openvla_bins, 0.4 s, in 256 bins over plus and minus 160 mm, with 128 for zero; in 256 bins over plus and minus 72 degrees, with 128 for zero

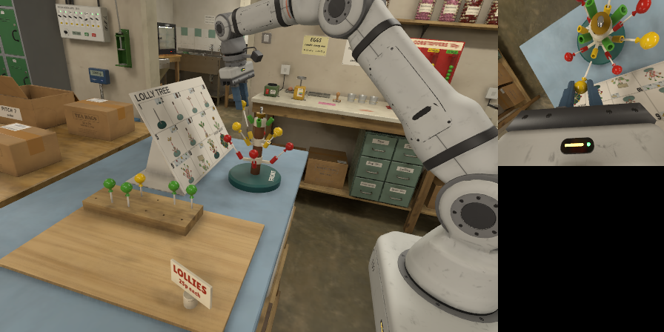R -22 -197 897, 14 86 48, -58 47 -67, 23. Base. Camera 421, 8 -90 -42

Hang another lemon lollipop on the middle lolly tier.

128 131 127 128 128 127 0 128 128 128
